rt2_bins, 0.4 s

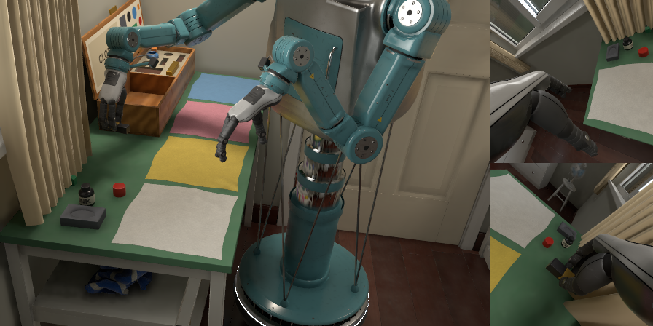R 524 -294 849, 0 0 -100, 80 60 0, 15, tips 16 33 124, 21 62 125, 4 62 125. L 431 116 949, 0 0 -100, -100 0 0, 96, tips 15 12 123, 21 -106 124, 4 -106 125. Base. Camera 1072 846 1493, -57 -64 -52, -77 63 7

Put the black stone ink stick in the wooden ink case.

0 90 90 137 127 127 89 254 127 127 128 128 128 128 128 128 128 128 128 128 128 128 128 0 128 128 128 128 128 128 128 128 128 128 128 128
